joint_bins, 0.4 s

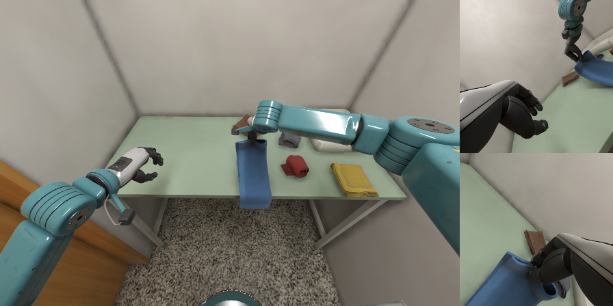R joints 86 29 -90 89 41 -70 74, 618 -133 937, 7 -1 -100, 99 -9 7, 1, tips 15 34 126, 22 49 125, 3 50 126. L joints 11 35 -13 139 21 -63 21, 469 182 986, 47 -17 -87, -82 30 -49, 20, tips 15 -29 124, 21 -64 125, 4 -64 125. Torso joints 308. Base. Head -5 46. Camera 148 -7 1365, 69 -6 -72, -9 -100 0

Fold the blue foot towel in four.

130 125 125 120 131 133 126 0 128 128 128 128 128 128 128 128 128 127 128 128 127 128 129 128 53 128 128 128 128 128 128 128 128 128 129 128 128 128 128 128
